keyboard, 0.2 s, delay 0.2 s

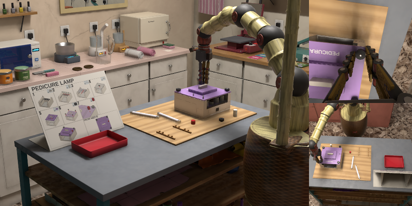R 271 706 2528, 0 100 0, 61 0 79, 26. Base. Camera 844, 0 31 95, 100 0 0

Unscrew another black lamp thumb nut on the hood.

> a1 w1 x7
